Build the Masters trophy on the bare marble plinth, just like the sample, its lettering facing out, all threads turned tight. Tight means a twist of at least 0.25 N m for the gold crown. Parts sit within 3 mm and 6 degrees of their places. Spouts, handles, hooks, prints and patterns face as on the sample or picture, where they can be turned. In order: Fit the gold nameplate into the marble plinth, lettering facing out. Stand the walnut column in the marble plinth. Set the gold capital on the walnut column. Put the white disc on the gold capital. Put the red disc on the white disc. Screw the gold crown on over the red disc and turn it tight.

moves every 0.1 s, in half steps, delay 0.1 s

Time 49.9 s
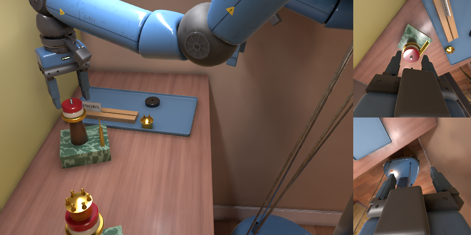C535 R545605476492600503537500593094e622560442 L442599407500600500581500558056e514546373

L554462530500448500500
L567488541500436500500
L574514544500430498500
L569534542500426498500
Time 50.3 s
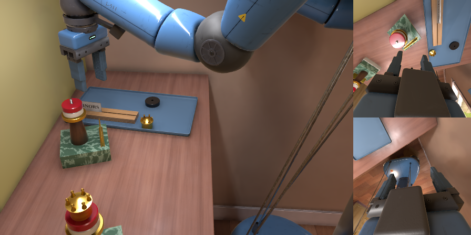C535 R545605476492600503537500593094e622560442 L454593415499600500550501587051e521550374

L563548539502426500500
L557558538502426500500
L552564534500426500500
L548570531500428500500
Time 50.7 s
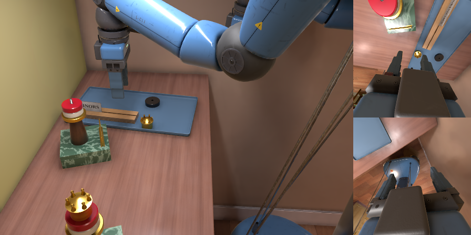C535 R545605476492600503537500593094e622560442 L468604424500600500495500600051e530554375

L544570529502432500500
L543568527502442500500
L535556522500462500500
L524540515500480500500
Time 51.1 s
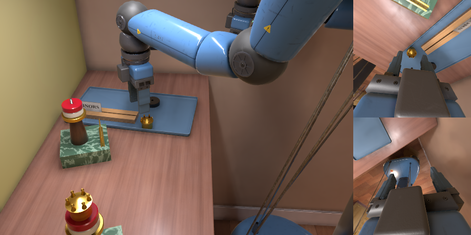C535 R545605476492600503537500593094e622560442 L478620430500600500450500587051e535556375

L513526511
L509516505
hold
L502500500
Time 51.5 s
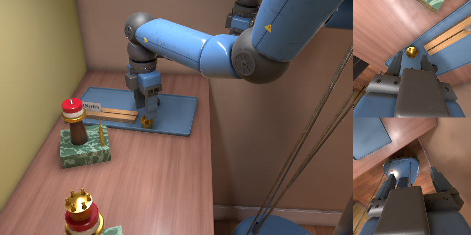C535 R545605476492600503537500593094e622560442 L481625432500600500446500584051e536556376

hold
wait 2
L500512500
L500526500500498500500
L500532500
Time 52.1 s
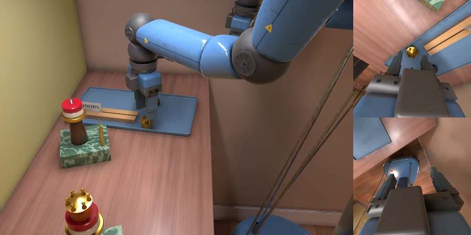C535 R545605476492600503537500593094e622560442 L481626432500600500446500584051e537556376

L500530500
L500524500
L500516500
hold
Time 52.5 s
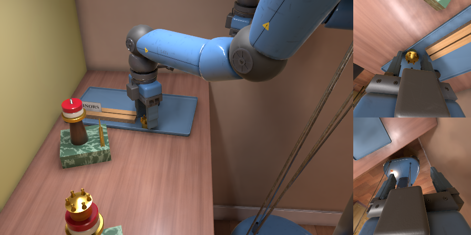C535 R545605476492600503537500593094e622560442 L481633432500600500445500584051e536555377

L500502500
L500500500500500500471
hold
hold
hold
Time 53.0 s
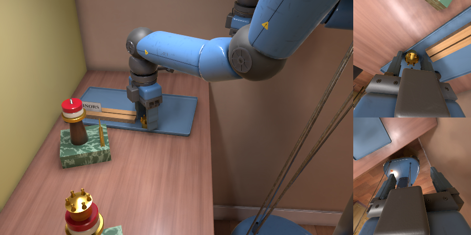C535 R545605476492600503537500593094e622560442 L481634432500600500445500584051e535555377

hold
hold
hold
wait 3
L500484500
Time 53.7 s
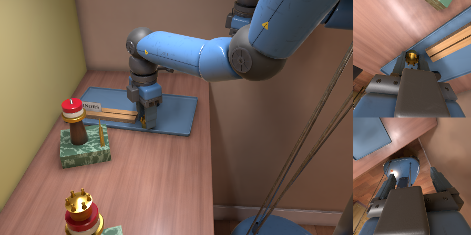C535 R545605476492600503537500593094e622560442 L481634432500600500445500584035e535555377

L500464498500496500500
L496438498500478500500
L492420497500460500500
L487418491500444500500
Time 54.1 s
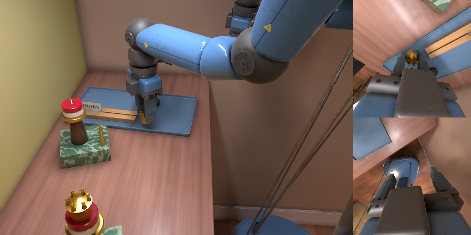C535 R545605476492600503537500593094e622560442 L481626432500600500439500579035e536556376

L482424486500432500500
L472428481500426500500
L465432476500426500500
L459438473500426498500
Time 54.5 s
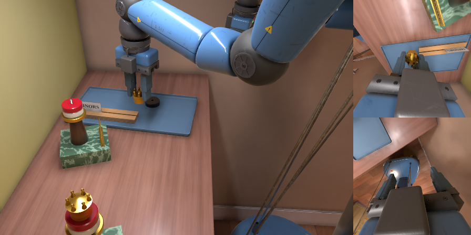C535 R545605476492600503537500593094e622560442 L476609429499600500409499540035e535556375

L454444471500426498500
L450452468498428500500
L444458466498428500500
L439468463500426500500
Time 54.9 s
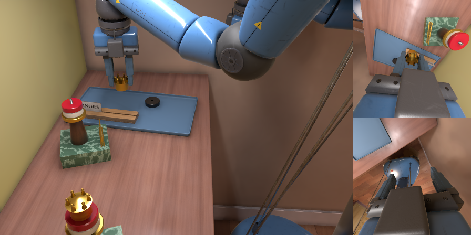C535 R545605476492600503537500593094e622560442 L466596422500600500401500485035e529553375

L435478461500428500500
L431490460500432502500
L431500460500440502500
L444504466500460500500
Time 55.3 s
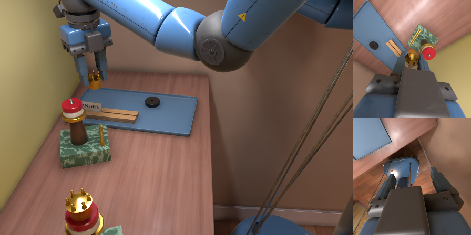C535 R545605476492600503537500593094e622560442 L452591413500600500424500435035e520549374

L459506475498482500500
L474506485498494502500
L485504492500498502500
L494500497
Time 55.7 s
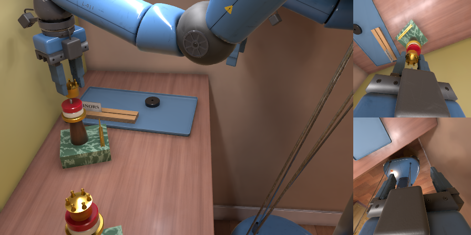C535 R545605476492600503537500593094e622560442 L442593407500600500438500421035e513546374

L500498498500500500500
hold
L500500500
hold
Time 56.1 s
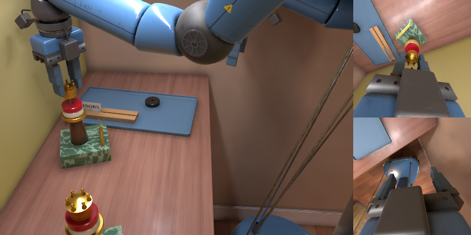C535 R545605476492600503537500593094e622560442 L441593407500600500439500421035e513546373

hold
hold
L502508500
L502518500
L500520500
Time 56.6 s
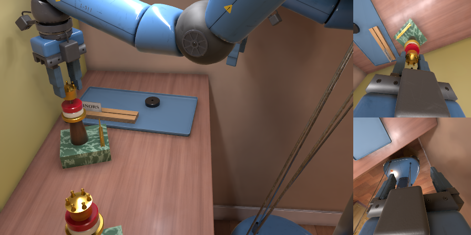C535 R545605476492600503537500593094e622560442 L441594407500600500439500421035e513546373

L500516500500504500500
L500508500500524500500
L500504500500550500500
L500504500500578500500
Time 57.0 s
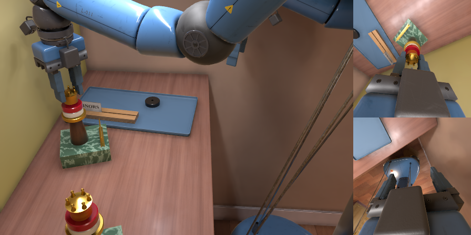C535 R546605476492600503537500593094e622560442 L441596407500600500429500430035e513546373

L500504500500602500500
L500504500500612500500
L500504500500614500500
L500504500500614500500
